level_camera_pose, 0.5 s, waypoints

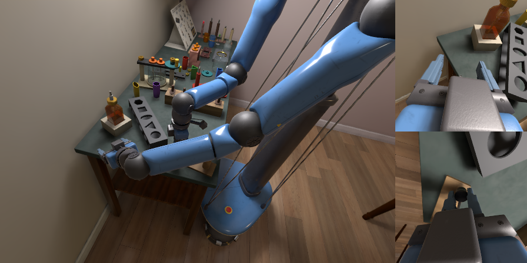R 11 626 515, 0 100 0, -25 0 97, 28. L -227 589 447, -58 51 64, 74 -1 68, 76. Base. Camera 1439, 11 71 69, 99 -15 0
R503657379500600500475500597028 L443647362442551564574499568076 B500500500

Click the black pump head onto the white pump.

R465627394500600500498500600000
